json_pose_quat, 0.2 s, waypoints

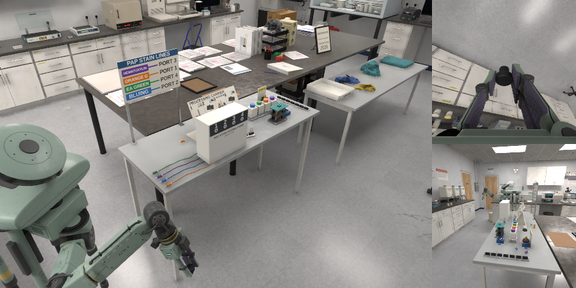R 737 -26 1102, 38 4 -92, -8 100 1, 27. Base. Camera 1042 -591 2023, -29 78 -55, 94 34 -1
{"arm": {"position": [0.737, -0.026, 1.102], "rotation": [0.194, -0.039, 0.980, 0.011], "gripper": 0.027}, "base": [0.000, 0.000, 0.000]}

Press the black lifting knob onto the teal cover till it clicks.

{"arm": {"position": [0.738, -0.025, 1.102], "gripper": 0.001}, "base": [0.063, -0.012, 0.090]}
